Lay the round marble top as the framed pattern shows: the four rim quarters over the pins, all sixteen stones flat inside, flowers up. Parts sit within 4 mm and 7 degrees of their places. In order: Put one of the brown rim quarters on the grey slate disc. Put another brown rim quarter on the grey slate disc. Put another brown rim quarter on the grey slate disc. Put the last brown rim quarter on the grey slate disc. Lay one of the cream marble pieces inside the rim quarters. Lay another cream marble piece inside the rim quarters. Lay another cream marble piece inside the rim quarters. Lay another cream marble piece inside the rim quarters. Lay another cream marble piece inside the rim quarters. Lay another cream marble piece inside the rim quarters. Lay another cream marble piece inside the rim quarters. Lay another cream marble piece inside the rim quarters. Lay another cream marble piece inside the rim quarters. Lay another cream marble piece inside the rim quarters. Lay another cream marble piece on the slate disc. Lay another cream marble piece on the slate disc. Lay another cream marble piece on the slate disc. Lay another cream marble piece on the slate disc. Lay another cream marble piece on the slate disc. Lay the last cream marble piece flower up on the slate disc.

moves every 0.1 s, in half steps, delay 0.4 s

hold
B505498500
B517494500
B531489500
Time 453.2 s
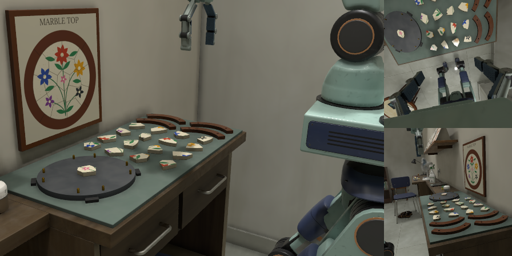C518 R506539533500600500543500590138e574434491

B539486500
B536486499
B524491499
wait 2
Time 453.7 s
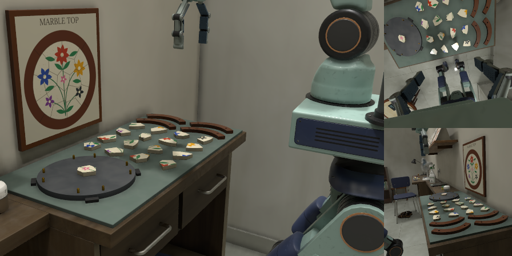C518 R499539540500600500543500590138e569434496

hold
hold
hold
hold
R506510511500500500460
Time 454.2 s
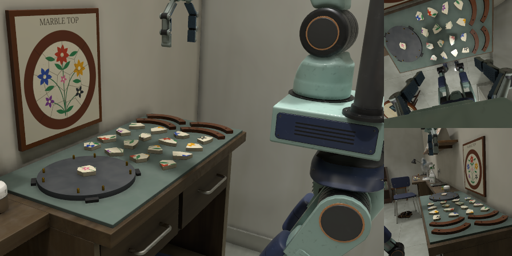C518 R493539546500600500544500590138e561434504

R511522525500500500460
R519540539500500500460
R523552548500500500460
R527564557500502500460
R530574563502502500460
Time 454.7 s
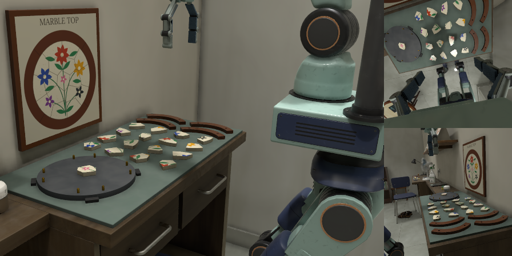C518 R494541548500600500544500590134e561434504

R533582566502500500462
R533584566
R532586566
R532590566502502500500
R532598566
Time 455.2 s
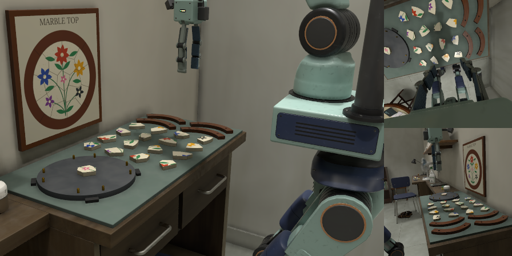C518 R501557563500600500544500590066e555437512

R530598565
R530596561
R527590557
R521576545
R517560536
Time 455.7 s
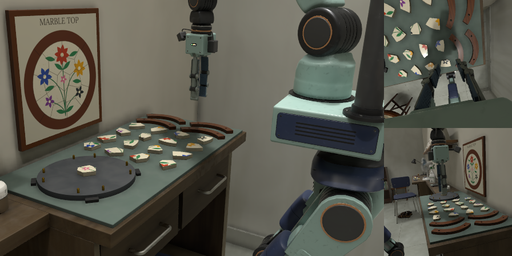C518 R509582580501600499545500589050e545446530

R510540522
R506522511502502500500
R501510504
hold
hold
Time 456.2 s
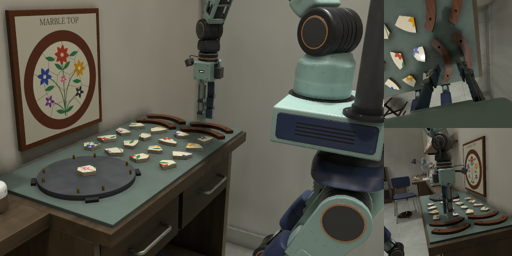C518 R515603593501600499545500589050e541461548

hold
R500502500
R498506498
R499508496500498500500
R498510498
R500512500
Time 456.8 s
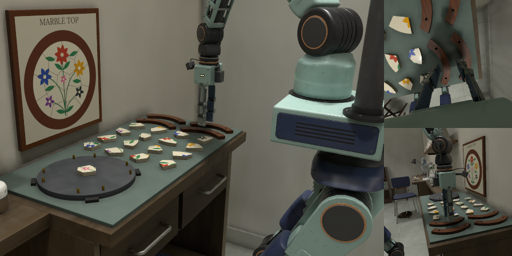C518 R516605594500600500546500589050e540463550

R500512500
R500510500
R500510500
R500510500
R500510500
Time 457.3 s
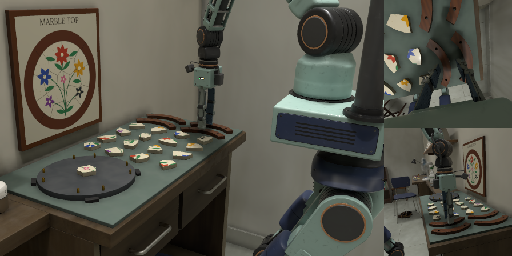C518 R516608593500600500545500589050e539464551

R500510500
R500512500
R500512500
R500510500
R500510500
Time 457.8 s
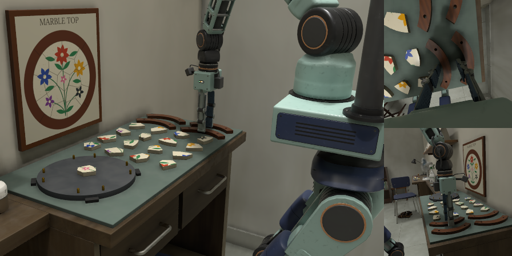C518 R515611593500600500545500589050e539466552

R500510500
R500500500
hold
hold
hold
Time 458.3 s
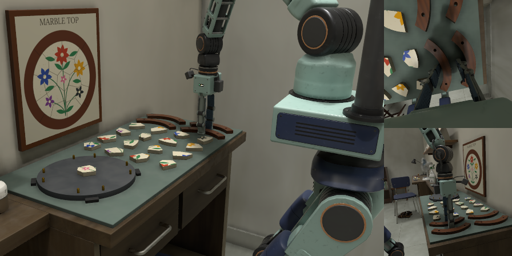C518 R515613593500600500545500589050e538468553

hold
hold
R500500498
R500498498500500502468
hold
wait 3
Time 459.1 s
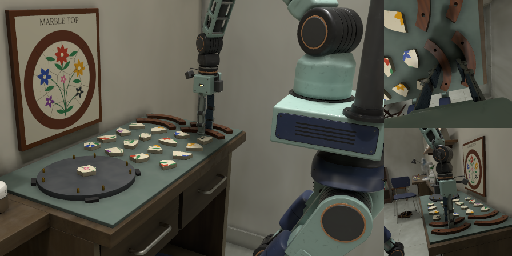C518 R515613593500600500545500589050e538467553

hold
hold
hold
R500498500500500500490
R500488500
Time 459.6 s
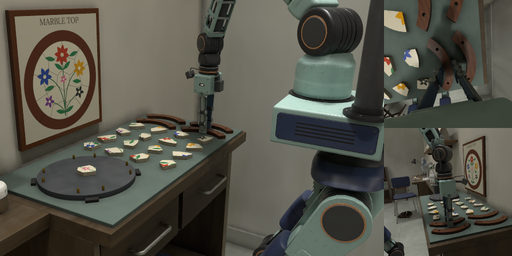C518 R515613593499600500545500589025e539467553

R500476500
R500466500
R500464500
R500472500
R500484500
R500494500
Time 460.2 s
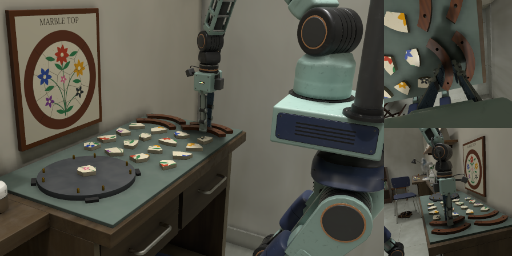C518 R515609593499600500545500589024e540464551

hold
hold
R487496485
R472492468
R455490448
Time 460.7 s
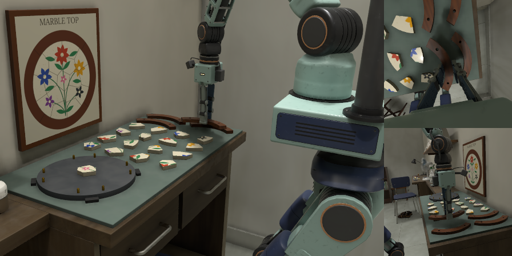C518 R515604593499600500545500589024e541462549

R442492433
R430490421
R424492413
R424494411
R424494411
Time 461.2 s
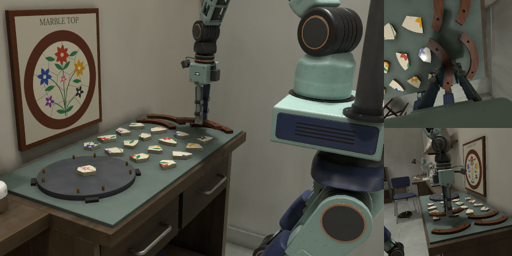C518 R510603587499600500545500589024e538460545

R422496411
R420500410
R421504408
R422504411
R421504408
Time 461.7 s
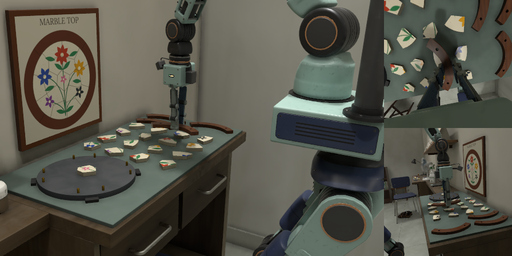C518 R491601564500600500545500589024e527457530

R424508411
R427510416
R436510426
R446508436
R457508450
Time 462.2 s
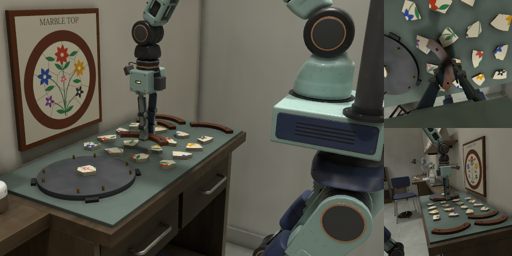C518 R469602539500600500545500589024e516460515

R473506470
R485504483
hold
R498500498
hold
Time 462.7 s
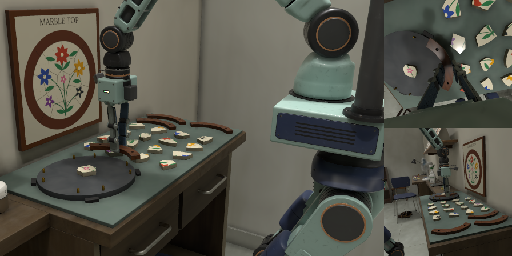C518 R453604520500600500545499589024e508466504

hold
R500502502
R498506502500502500500
R498510502
R500510502
R500510500
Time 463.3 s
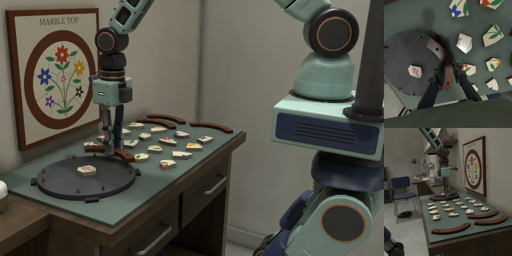C518 R451605518500600500545500589024e507467503

R500510500
R500512500
R500510500
R500508500
hold
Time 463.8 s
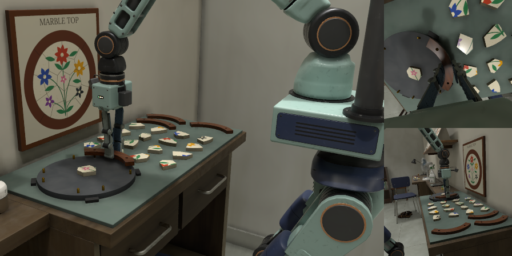C518 R451607518500600500546500589024e506469503

R500502500500500500510
R500500500500500500509
hold
hold
hold
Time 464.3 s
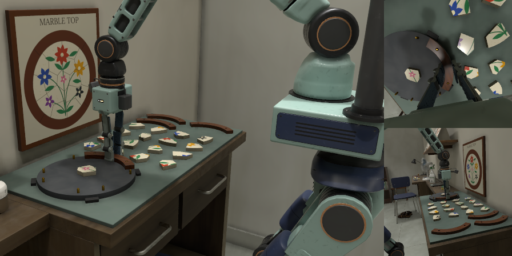C518 R451609518500600500546500589024e505470503

hold
R500490500
R500482500
R500478500
R501478504
R506480520
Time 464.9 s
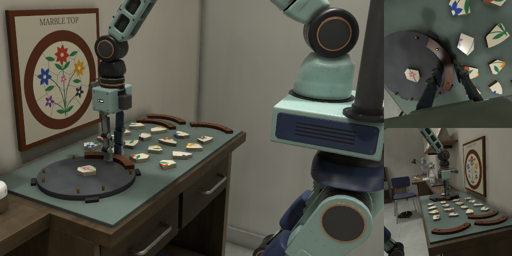C518 R451609518500600500546500589033e505470503

R510486541500500500517
R517488567
R521488586
R527488599
R529488610
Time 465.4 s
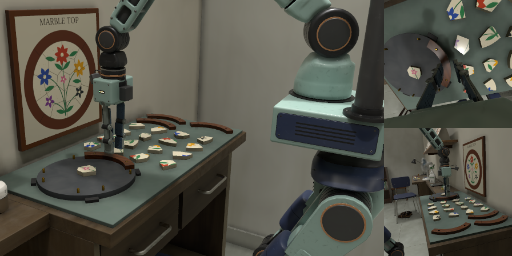C518 R452604521500600500546500589033e507467504

R528490614
R529494616
R530498614
R528500612
R529502616
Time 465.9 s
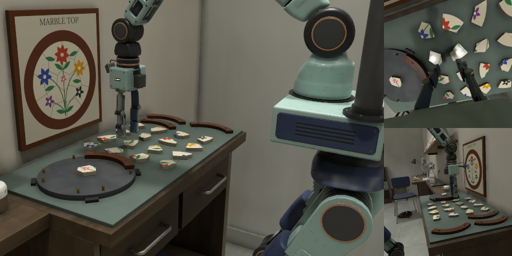C518 R458600546499600500546500589050e512466517

R530504614
R530508614
R528512614
R527514608
R527514597
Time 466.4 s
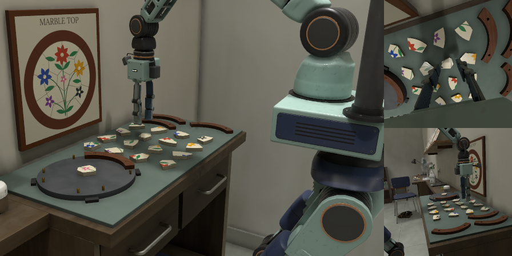C518 R466600578500600499546501589050e516471534

R520512580
R516510562
R508508540
R506506522
R502504509
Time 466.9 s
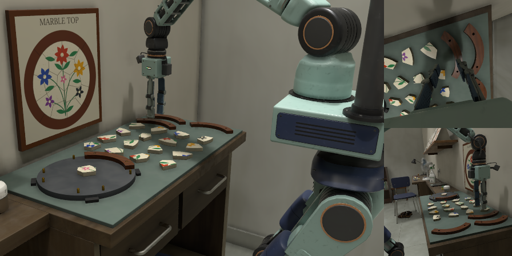C518 R473604606500600499546501589050e520482550

hold
hold
hold
R500516502
R499530504
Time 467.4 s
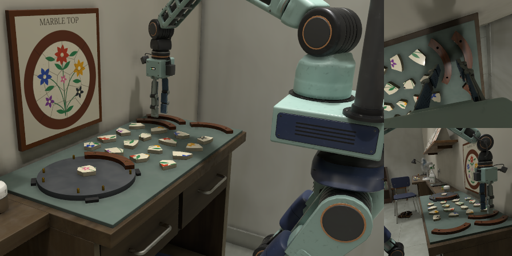C518 R475605614499600500546501589050e522489556

R498534502
R498528500
R500518500
R500510500
hold
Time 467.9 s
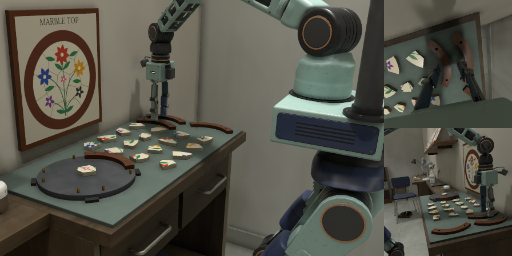C518 R474609614499600500546500589050e522491556

hold
R500498500500500500467
hold
hold
hold
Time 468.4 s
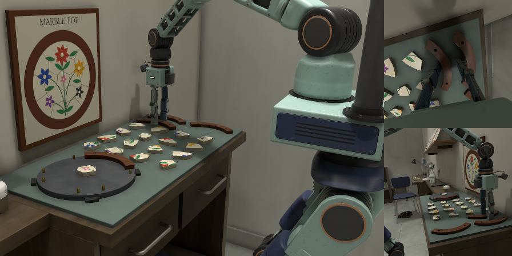C518 R474613614499600500546500589050e521494557

hold
hold
hold
R500490500
R500478500500500500490
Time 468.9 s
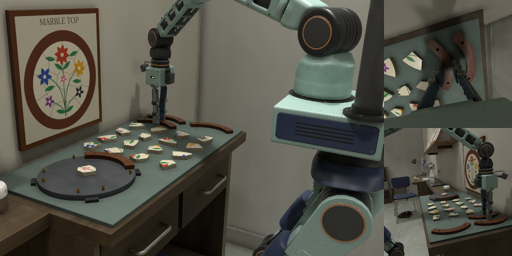C518 R474613614499600500546500589025e521494557

R500466500
R500464500
R500472500
R500484500
R500492500
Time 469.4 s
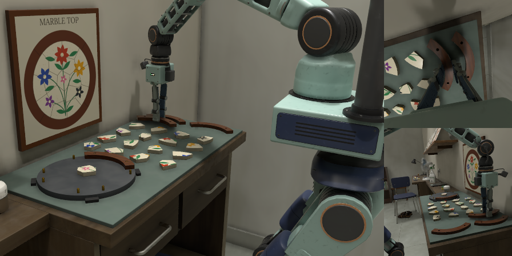C518 R474610614499600500546500589024e521492557

hold
hold
hold
R490498480500492500500
R478494459500482500500
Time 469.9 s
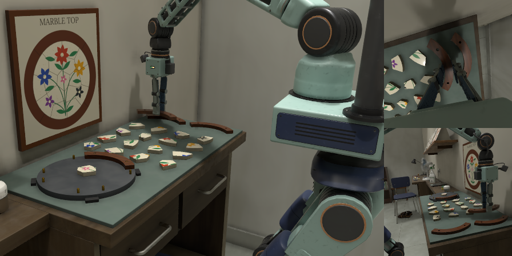C518 R474604614499600500546500589024e522488556

R462490435500472498500
R454490417500466498500e475470454
R445492401500460500500
R440492392500454500500
R438492385498452500500
R437494387498452500500
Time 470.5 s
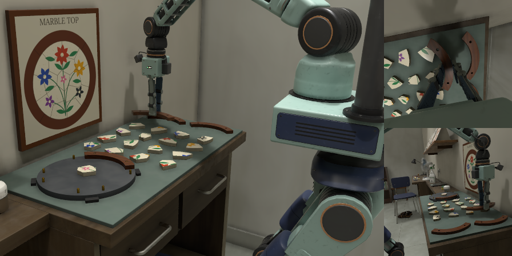C518 R468603604500600500531500595024e519483549

R438496385498452500500
R437498387500452500500
R437498387500452500500
R437502387500452500500
R438504385500452502500
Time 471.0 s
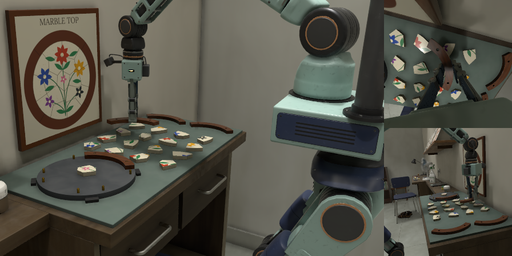C518 R454601577500600500493500600024e513478539

R438504385500452502500
R437506387500454500500
R435508387500454500500
R440510394500454500500
R448508404500458502500
